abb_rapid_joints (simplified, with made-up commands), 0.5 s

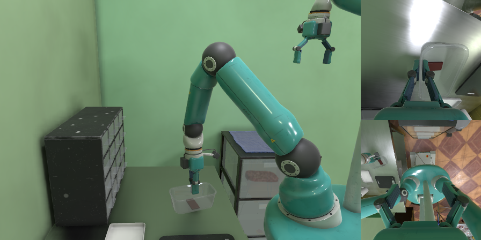R joints -57 24 59 -12 113 54, 302 35 508, 0 0 -100, 0 -100 0, 96. L joints 39 22 124 -34 33 -86, 304 423 47, -11 -4 -99, -97 -22 12, 5. Torso joints 556. Camera -508 580 540, 96 -12 -26, -12 -99 2
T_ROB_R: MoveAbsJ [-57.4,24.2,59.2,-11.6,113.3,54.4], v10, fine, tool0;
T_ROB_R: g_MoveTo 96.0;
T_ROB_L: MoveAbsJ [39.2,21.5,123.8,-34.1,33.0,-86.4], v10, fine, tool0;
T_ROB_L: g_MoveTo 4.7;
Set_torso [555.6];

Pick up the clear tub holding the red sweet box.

T_ROB_R: MoveAbsJ [-57.4,24.1,59.3,-11.6,113.3,54.4], v10, fine, tool0;
T_ROB_L: MoveAbsJ [45.8,14.2,111.4,-6.6,49.9,-104.4], v300, fine, tool0;
T_ROB_L: g_MoveTo 0.4;
